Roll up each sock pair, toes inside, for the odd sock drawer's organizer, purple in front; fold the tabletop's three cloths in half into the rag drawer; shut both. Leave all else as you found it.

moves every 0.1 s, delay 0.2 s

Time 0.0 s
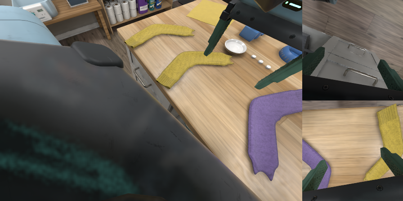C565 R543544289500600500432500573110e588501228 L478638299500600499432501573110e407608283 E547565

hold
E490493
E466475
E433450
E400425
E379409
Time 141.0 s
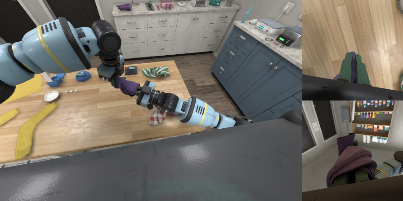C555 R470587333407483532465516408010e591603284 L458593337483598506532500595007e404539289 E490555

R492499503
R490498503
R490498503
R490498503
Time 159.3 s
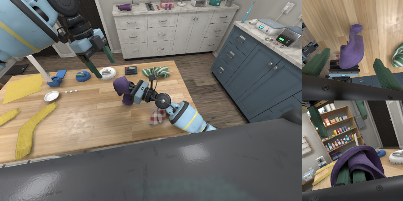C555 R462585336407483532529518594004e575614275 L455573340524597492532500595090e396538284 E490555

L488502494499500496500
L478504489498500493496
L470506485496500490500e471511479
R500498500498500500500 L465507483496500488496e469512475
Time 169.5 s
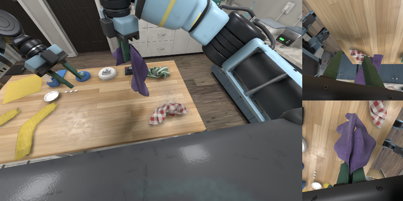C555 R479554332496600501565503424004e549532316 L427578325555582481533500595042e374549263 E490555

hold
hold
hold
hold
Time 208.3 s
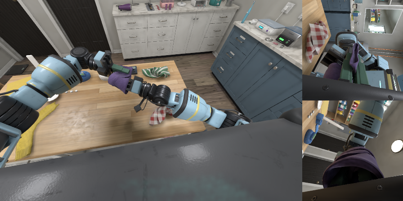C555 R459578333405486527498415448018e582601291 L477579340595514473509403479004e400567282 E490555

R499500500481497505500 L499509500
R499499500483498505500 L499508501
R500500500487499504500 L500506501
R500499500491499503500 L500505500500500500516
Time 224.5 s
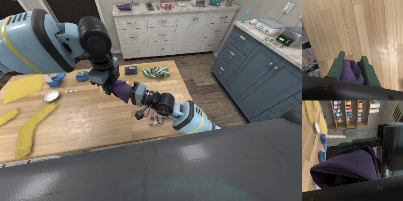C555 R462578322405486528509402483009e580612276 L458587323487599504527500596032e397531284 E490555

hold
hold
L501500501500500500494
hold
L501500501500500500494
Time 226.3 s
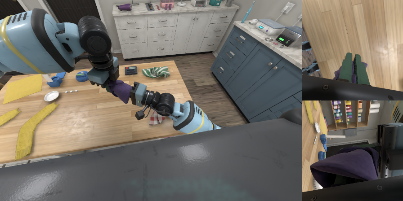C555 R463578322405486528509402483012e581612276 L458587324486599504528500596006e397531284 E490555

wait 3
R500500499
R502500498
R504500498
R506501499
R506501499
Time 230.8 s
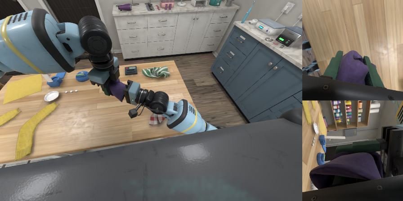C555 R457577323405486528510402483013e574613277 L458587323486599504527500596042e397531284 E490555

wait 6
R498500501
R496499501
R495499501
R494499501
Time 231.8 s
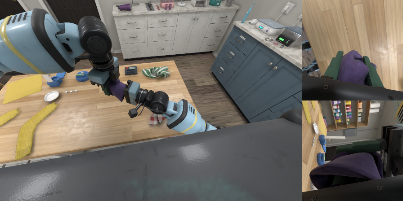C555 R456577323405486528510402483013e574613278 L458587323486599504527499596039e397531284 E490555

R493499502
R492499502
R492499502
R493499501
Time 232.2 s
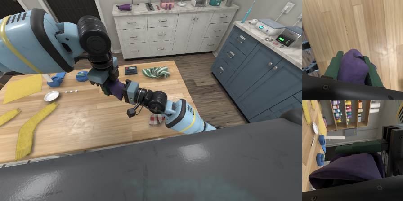C555 R455577324405486528510402483013e572613278 L457587324486599505527499596039e397531284 E490555

hold
R496499500
hold
hold
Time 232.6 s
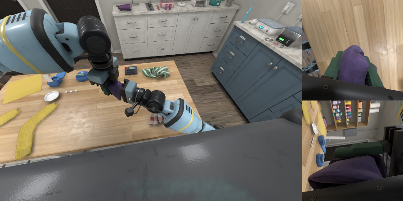C555 R453577324405486528510402483013e570613278 L457587324486599505527499596039e397531284 E490555

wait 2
L503501499499501499490
L503501499499500499490
L503500499499500500490
R497499500 L503500499499500500490
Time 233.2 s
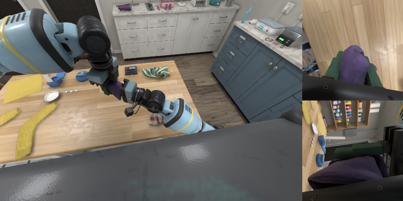C555 R453577324405486528510402484012e570613278 L457587324487599505527499596036e396532284 E490555

L503501499499500500519
R497499500502500499500 L503501499
hold
hold
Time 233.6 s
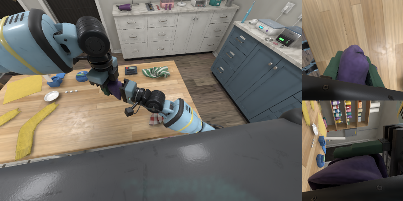C555 R453576324405486528510402484013e570613279 L458587324487599505528498596055e397532284 E490555

L500500500499500500523
L499497500499500498500
L497493500498500495513
L495488501497500490500
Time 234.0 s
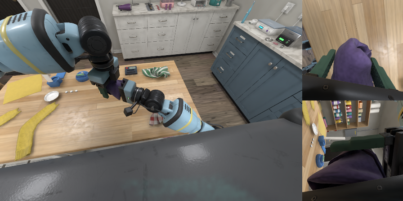C555 R452576324405486528509402483013e569612279 L458586323488599504528500596078e396532284 E490555

L494484502496500486500
L493484502496500485500
L493485502495500484500
L492488502495500484500
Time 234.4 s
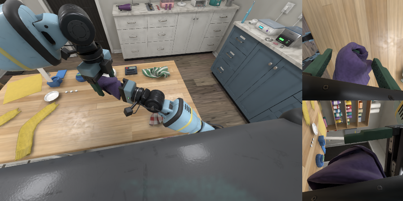C555 R452576324405486528509402483013e570612279 L456581324503600499527500596082e392532281 E490555

L491489502495500484503e484506487
L491490502495500483500
L492490502496501483500
R500501500 L492490502496501484500
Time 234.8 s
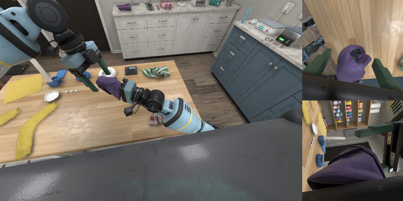C555 R452576325405486528509402483013e570612279 L452575325531595491527500596085e383536274 E490555

L491489503495500484500
L493491502496500487500
L495494501497500490500
L498497501
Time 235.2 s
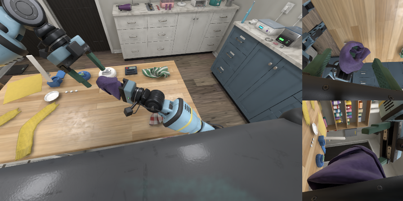C555 R452577325405486528509402483013e570612279 L448571326551585485528500596085e379541271 E490555

hold
L500499500500500500500
hold
L500500500
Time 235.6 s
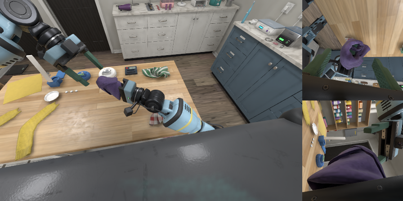C555 R452576325405486528509402483013e570612279 L448570326555582484528500596085e379542270 E490555

hold
hold
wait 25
R500500500496499501500 L500500500500500499500
R500500500491498502500 L499501500
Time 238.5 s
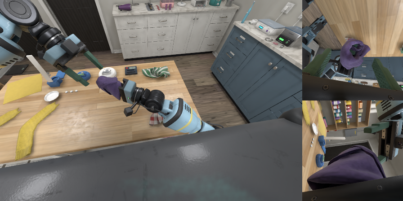C555 R452576325405486528509402483013e570612279 L448570326555582484528500596085e379542270 E490555

R500500500487498504500 L499502500499500498500
R500500500483498505500 L498502500499500496500
R500500500479497506500 L497503501498500495500
R499500499477497507500 L497503501498500494500
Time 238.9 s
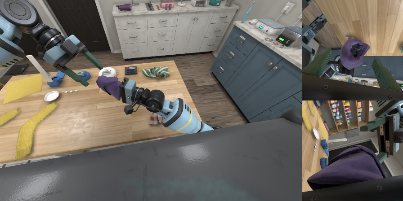C555 R453577325405486527514401498013e569613278 L447570326557580484528500596085e379543270 E490555

R499500500477497507500 L497504501498500493500
R500500500477497507500 L496504501498500492500
R500500500477497507500 L495505502498500492500
R500500500477497507500 L496505501498500492500
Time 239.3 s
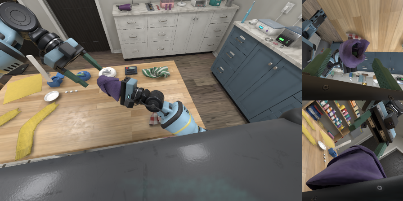C555 R452576325405486527524410537013e563617271 L446572327566573481528500596085e377547268 E490555

R500500500476497507500 L496504501498500492500e498506497
R500500500476497507500 L496504501498500492500e498506498
R500500500477497507500 L495504501497500492500e499508498
R500500500477497507500 L495505501497500492500
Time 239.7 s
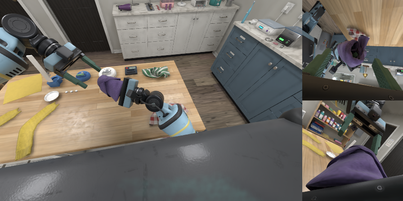C555 R453576325405486527529428563013e559619267 L444574327573565479528499596085e377550267 E490555

R499499500477497507500 L496503502498500493500
R499501499477497507500 L497504501498500494500
R500500499479497506500 L498503500498500495500
R500500500481498505500 L498502500499500496500
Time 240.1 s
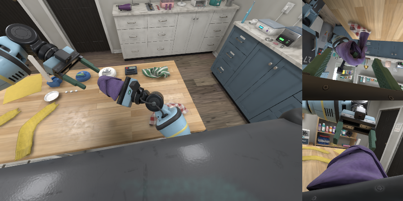C555 R452576324405486527531462587013e552620260 L442576328581555477527500596085e377554267 E490555

R500500500485498504500 L499501501499500497500
R500500500490498503500 L499501501500500498500
R500500500494499502500
hold
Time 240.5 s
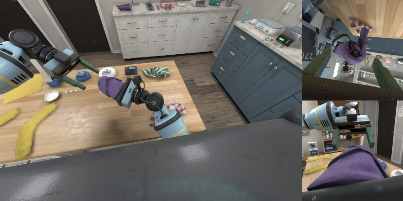C555 R453576324405486527529485594013e548621257 L441576328583550476527500596085e377555266 E490555

hold
hold
hold
hold
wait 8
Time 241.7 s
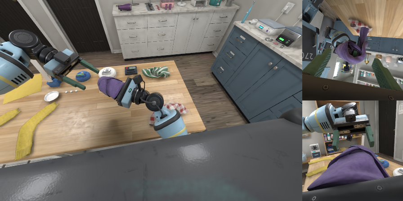C555 R453576324405486527529487595013e548621256 L441576328583550477527500596085e377555266 E490555

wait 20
L501503499499500496503
L503506499497500492508
L505510499496500488500
L507511499496501485507
L507513498495500483500
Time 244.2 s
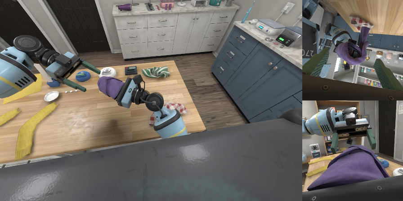C555 R453576324405486527529487595013e548621256 L442578328587543475527500596093e377558266 E490555

L507512498495500484500
R500499500 L510510497496500487500e509524498
L514508496498500491500e509522498
L517507495499500496500e506516497
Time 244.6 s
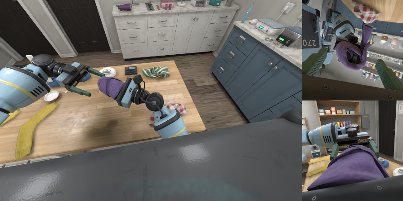C555 R453576324405486527529487595013e548621256 L446583327595518473528500596100e382570266 E490555

L519505494
L520504494
L521503494
L520504494
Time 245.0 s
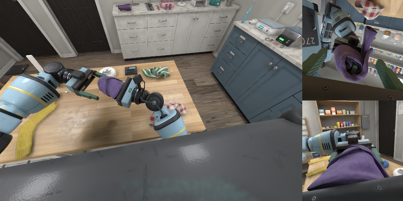C555 R453576324405486527529487595013e548621256 L453586325595514473528500596100e383575265 E490555

L519504495
L516503496
L512502496
hold
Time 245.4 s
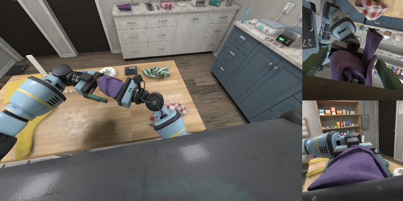C555 R453576324405486527529487595013e548621256 L462587322595514473528500596100e385578264 E490555

hold
L500500500
hold
R500500500500500500496 L500500500500500500494
hold
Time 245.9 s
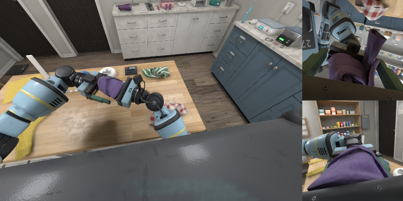C555 R453576324405486527529487595013e548621256 L464588322595514473528500596100e385578264 E490555

L500500500500500500493
hold
L500500500500500500494
hold
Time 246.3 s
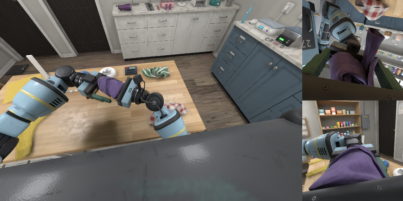C555 R453576324405486527529487595008e548621256 L464588322595514473528500596089e385578264 E490555

L500500500500500500495
hold
L500500500500500500494
hold
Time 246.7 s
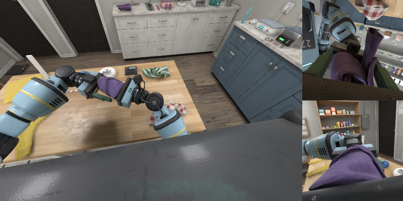C555 R453576324405486527529487595008e548621256 L464588322595514473528500596078e385578264 E490555

L500500500500500500494
hold
hold
hold
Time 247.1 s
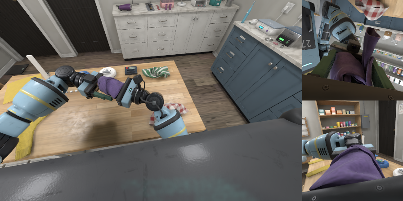C555 R453576324405486527529487595008e548621256 L464588322595514473527500596066e385578264 E490555

L500500500500500500494
hold
L500500500500500500494
hold
